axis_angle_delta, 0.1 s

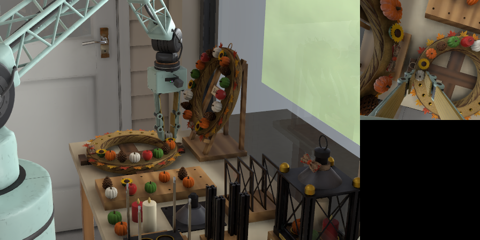R 807 -632 70, -1 0 -100, -14 99 0, 34. Base. Camera -1123 -53 858, 89 -29 -35, -31 -95 1

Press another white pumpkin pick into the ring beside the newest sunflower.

position: -0.1 -0.1 -0.7; rotation: 0.71 -0.58 0.40 0.2; gripper: 0.0
base: 0.0 0.0 0.0
